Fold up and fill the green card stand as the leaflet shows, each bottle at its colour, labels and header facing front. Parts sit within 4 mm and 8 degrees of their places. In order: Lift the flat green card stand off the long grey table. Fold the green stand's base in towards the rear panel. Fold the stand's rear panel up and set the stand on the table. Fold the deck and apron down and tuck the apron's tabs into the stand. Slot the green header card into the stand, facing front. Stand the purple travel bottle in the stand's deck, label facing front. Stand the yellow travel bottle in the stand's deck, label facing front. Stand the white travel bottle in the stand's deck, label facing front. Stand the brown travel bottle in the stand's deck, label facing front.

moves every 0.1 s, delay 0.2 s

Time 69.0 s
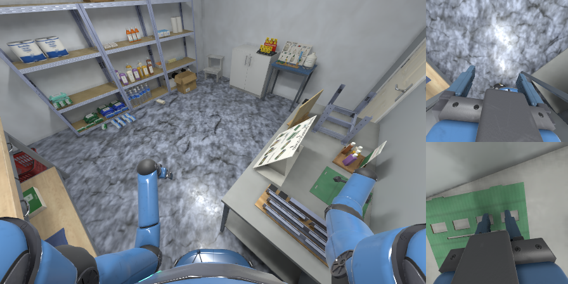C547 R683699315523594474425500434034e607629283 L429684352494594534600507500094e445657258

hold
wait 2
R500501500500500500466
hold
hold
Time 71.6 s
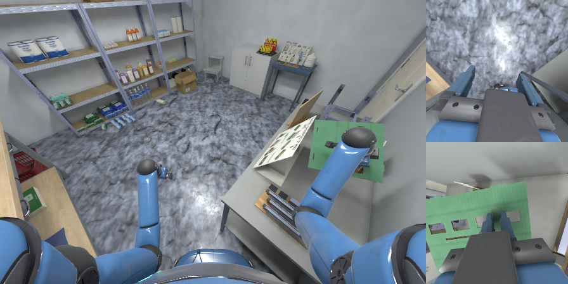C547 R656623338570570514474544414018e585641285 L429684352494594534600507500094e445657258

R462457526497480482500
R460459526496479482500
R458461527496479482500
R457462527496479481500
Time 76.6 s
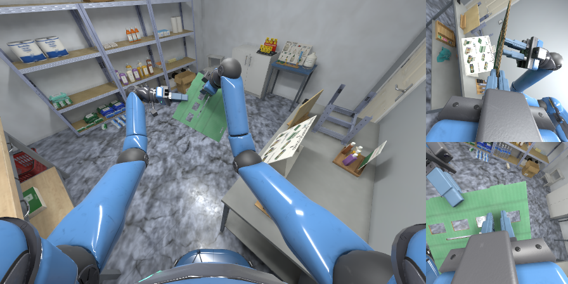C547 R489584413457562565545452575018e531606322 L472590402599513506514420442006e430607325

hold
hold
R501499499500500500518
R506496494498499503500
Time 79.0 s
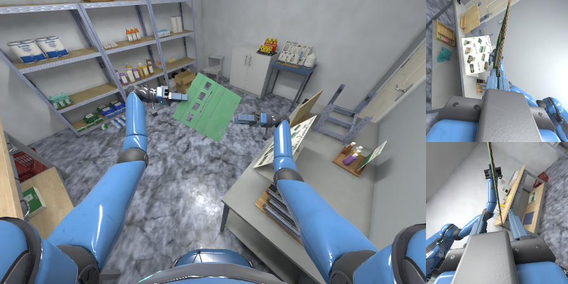C547 R528610389401487495487579560050e570622314 L472590402599513506514420442006e430607325

R476488507500500500460
R486493504500500500460
R496497501500500500460
hold
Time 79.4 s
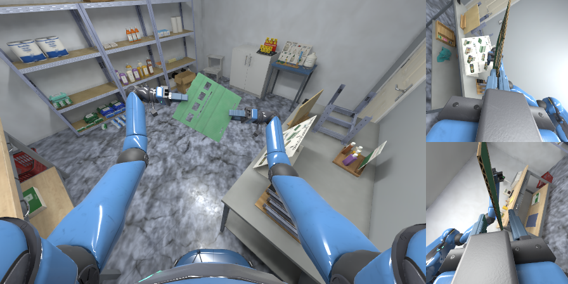C547 R517606393401486495486580558050e565619317 L472590402599513506514420442006e430607325

R501500499500500500460
R500500499500500500471
hold
hold
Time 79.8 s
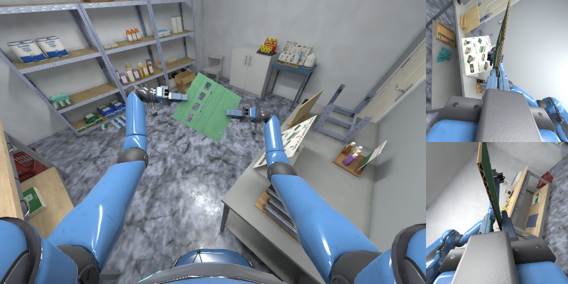C547 R516605393401486495486580558015e564618317 L472590402599513506514420442006e430607325

hold
hold
hold
hold
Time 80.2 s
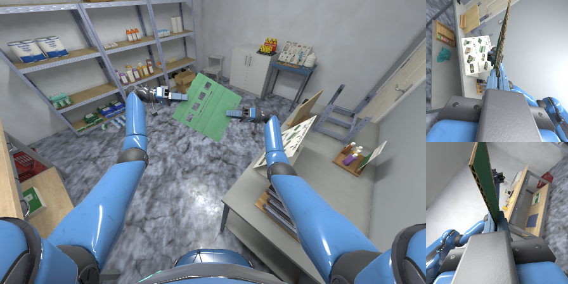C547 R516605393401486495486580558007e564619317 L472590402599513506514420442006e430607325

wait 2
R498514501497505495500 L499512502503498507500
R495528503493510490500 L499525505506496513500
R494534504490511489500 L500530505507495515500
R493532504490510489500 L501529504508495515500
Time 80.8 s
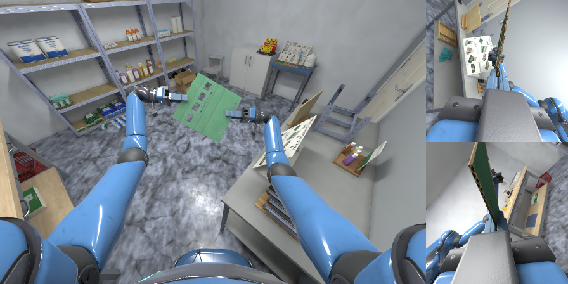C547 R516607394401489498490581557007e564621316 L472592403598517507518422440006e430607324

R492533504490511489500 L503531504508495516500
R490533505489511489500 L504532504507494516500
R489531505489510489500 L506532503507494516500
R488530504489510489500 L508533502507495515500
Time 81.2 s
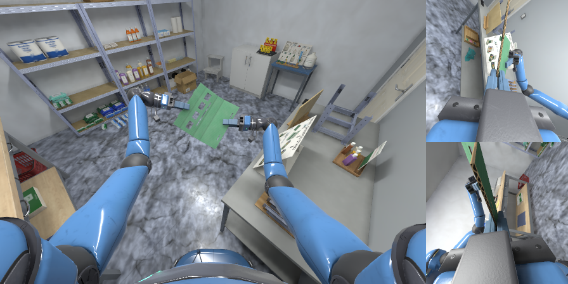C547 R513622395401506514512589544007e563630308 L471606405591538517539436434006e432612322

R488532503488509490500 L510535500506495515500
R487533503488508491500 L511537499506495516500
R487531503488507492500 L512534498506495516500
R488527503488506492500 L512530497506495516500
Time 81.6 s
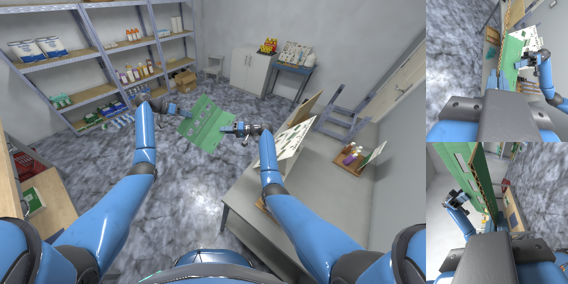C547 R510637397407526526532592524007e559635303 L472620406578556530558455433006e437621317

R488523502488505491500 L513526496507495516500
R489519502488504491500 L513523495507495515500
R488515503489503492500 L512518494507495514500
R489512504490502493500 L512514493507496513500
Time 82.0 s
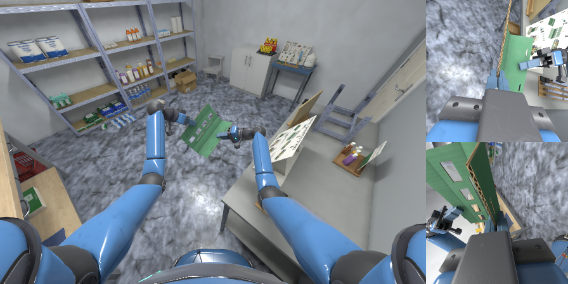C547 R507651399416544530547588502007e556636302 L476632405559569541572478434006e444629311

R489509504491502494500 L511511493506496511500
R490507504492502494500 L511509494505496510500
R490506504493502494500 L511508494505497509500
R490505504493501494500 L511508493505497509500
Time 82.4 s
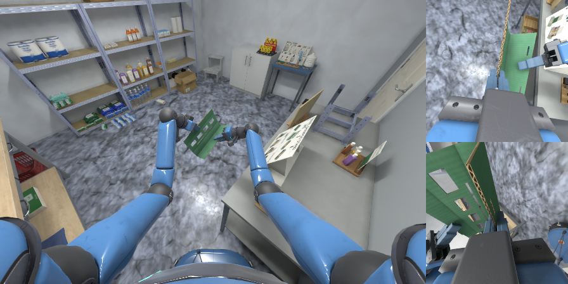C547 R504658401424559527557581485007e552633306 L480638402541575552579499438006e451636304

R489505504493501494500 L511508493505497509500
R489505504493501495500 L512508493505497509500
R491506503492501496500 L513511493504497509500
R492507501492501496500 L512512492503498509500
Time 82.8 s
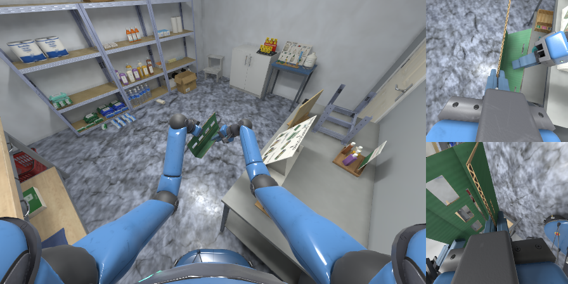C547 R500661403432570522565572474007e548627310 L484641400528576559581515443006e456639299

R494504500495501498500 L508508495502499506500
hold
hold
hold
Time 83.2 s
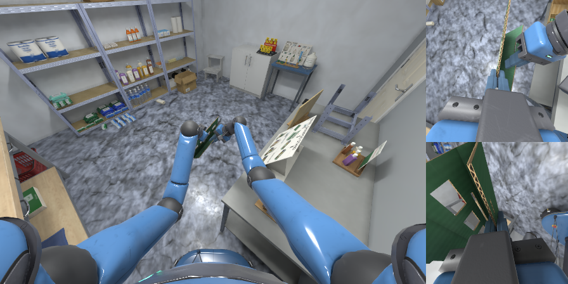C547 R497665404436575516568565466007e545622315 L488644397516575564580528447006e460642294

R506502494498499500500 L496505504500499502500
R512505488496500499500 L491508508500498504500
R514502485496500499500 L489511510500499504500
R514497485496500499500 L488512511501499504500
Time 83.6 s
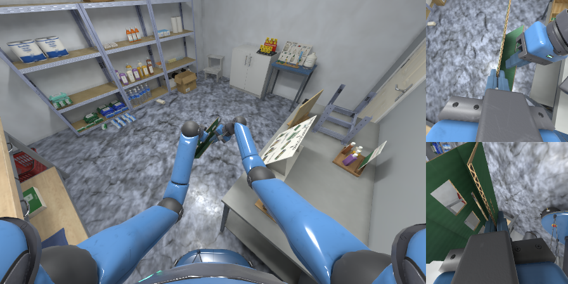C547 R499666403437576515568564465007e546622315 L487645397515575564580529447006e461642294

R512493486497499499500 L489514511502498505500
R511490487497499499500 L490516510502498505500
R509487487497499499500 L492519509501498505500
R507485489497499499500 L494520508501498505500
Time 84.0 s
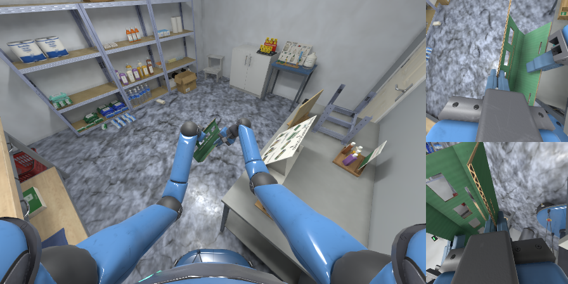C547 R505666397439578511570560461007e548627311 L482649402510575565578534448006e459642295

R504484491497499499500 L496521506501498504500
R502483492497499499500 L498522504501498504500
R500482494497500499500 L501523502501499504500
R498482495497500500500 L504524500501499505500
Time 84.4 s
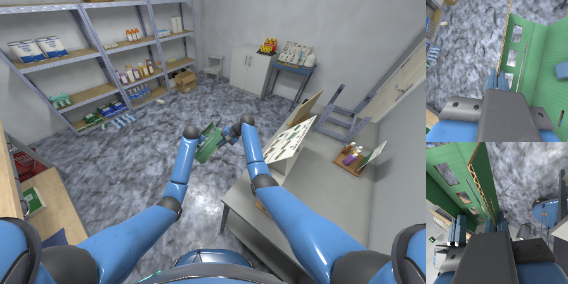C547 R508662393441581508571556458007e549628310 L479656405504575566577540450006e459642294

R497484497497499501500 L507524497501498505500
R496487499497498501500 L509523494500498504500
R496491499498499502500 L507514495
R498497499500499504500 L504505497499500500500
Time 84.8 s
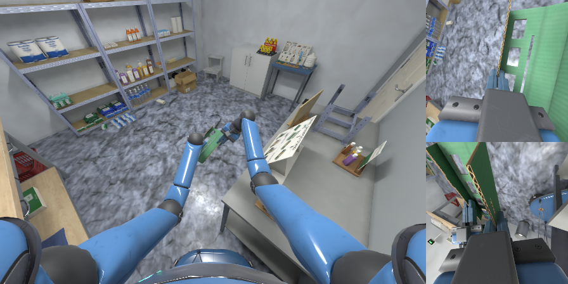C547 R509654390445583503573551455008e549626312 L480667405497574568575546453005e461644291

R505509496501497509500 L501500495495499498500
R511519493502496514500 L501498492490499496500
R512522492503497515500 L501492493489499494500
R509520494504497514500 L501487495490499493500
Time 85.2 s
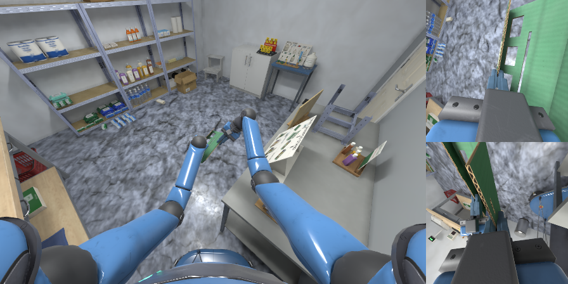C547 R510654389441581500572553456008e551626312 L481671403495576565576545453002e462644291

R505520496504497513500 L502484495491499492500
R502520497504498512500 L503484495492499492500
R500519498504499511500 L505483494493499492500
R499517499503499509529 L506484494494499493500
